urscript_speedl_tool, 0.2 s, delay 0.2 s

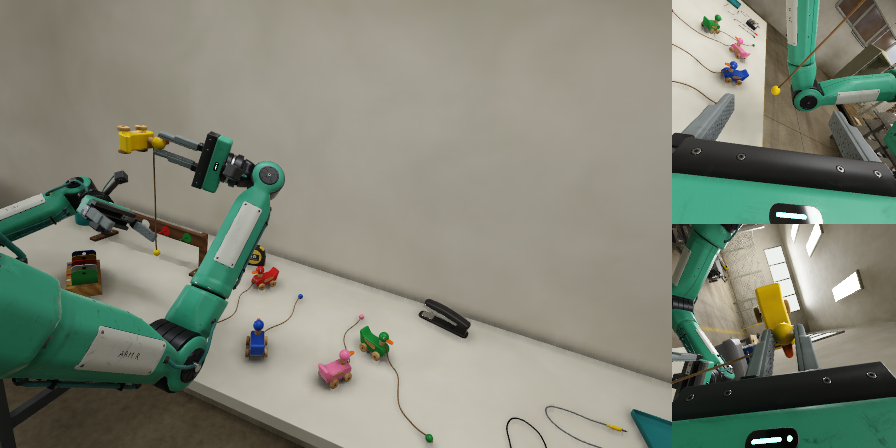R -315 159 714, -96 -24 -15, 23 -97 7, 23. L -417 386 778, 85 13 -51, -40 -49 -77, 110. Camera 1451, 6 35 94, 99 -17 0

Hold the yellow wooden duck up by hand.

speedl(in_tool([0.000, 0.000, 0.000, 0.00, 0.00, 0.00]), a=5) # right
rq_move(253) # right
speedl(in_tool([0.000, 0.000, 0.000, 0.00, 0.00, 0.00]), a=5) # left
rq_move(0) # left
